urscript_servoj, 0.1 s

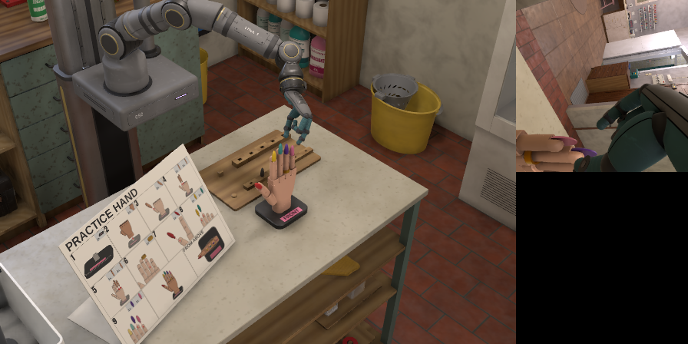R joints -17 51 13 62 -72 58 57, 660 118 236, 9 -53 -84, 98 -9 16, 23, tips 12 14 105, 12 65 106, 6 35 61. Torso joints 591. Base. Camera 1618 -879 1251, -57 52 -63, 67 74 0
servoj([-0.3019, 0.8941, 0.2192, 1.0786, -1.2520, 1.0060, 0.9915])
rq_move(181)
set_thumb([0.012, 0.014, 0.105])
set_index([0.012, 0.065, 0.106])
set_middle([0.006, 0.035, 0.061])
set_torso([0.591])
set_base([0.000, 0.000, 0.0000])

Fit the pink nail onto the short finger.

servoj([-0.3348, 0.7591, 0.2420, 1.1657, -1.2139, 1.0782, 0.9779])
rq_move(152)
set_thumb([0.012, 0.008, 0.105])
set_index([0.013, 0.070, 0.106])
set_middle([0.005, 0.036, 0.062])
